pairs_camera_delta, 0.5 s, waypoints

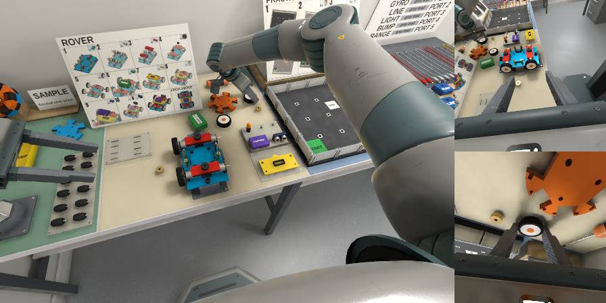R 98 -233 886, 47 23 85, -56 -66 50, 55. L -304 23 471, 79 16 59, 27 77 -58, 70. Base. Camera 587, 0 -60 -80

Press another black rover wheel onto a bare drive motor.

R: position x=-5 y=-2 z=-51 rotation rx=-1.8 ry=-5.4 rz=+5.0 grip=-10 | L: position x=+0 y=+0 z=+0 rotation rx=+0.0 ry=+0.0 rz=+0.0 | base forward=+0 left=+0 turn_left=+0.0
